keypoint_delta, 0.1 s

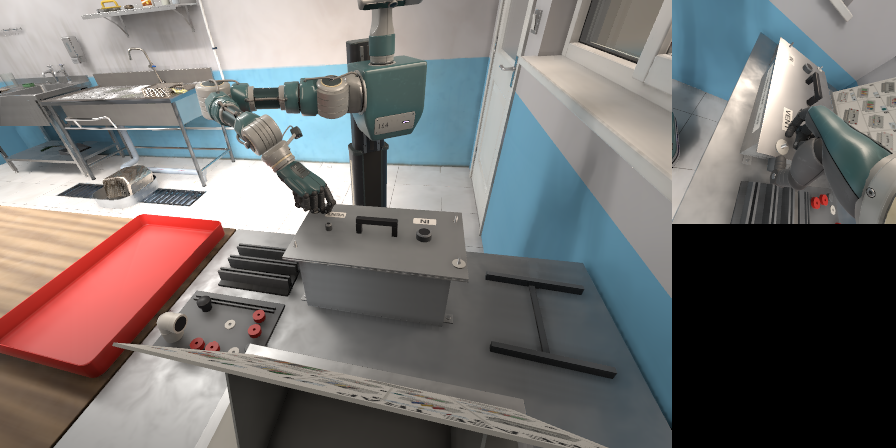R -89 426 651, 1 100 -2, 87 -2 -50, 19, tips 17 23 107, 17 71 108, 6 43 69, -10 41 61, -21 39 55. Base. Camera 587, -5 58 81, 100 9 0

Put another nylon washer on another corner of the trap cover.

R501495501495499501503499497t500499500i500501500m500500505r500500502l501500503 B500500500
